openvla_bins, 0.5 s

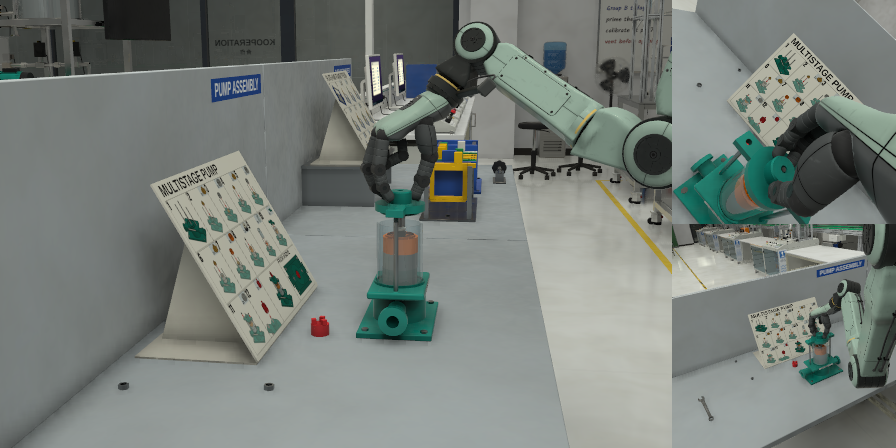R 106 -54 1392, -2 98 20, -99 0 -12, 28, tips 16 32 148, 31 78 150, 8 79 150, -13 51 68. Base. Camera 448, -1 -98 -20

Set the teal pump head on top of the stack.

128 136 130 128 128 128 29 128 128 128 128 128 128 128 128 128 128 128 128 128 128 128
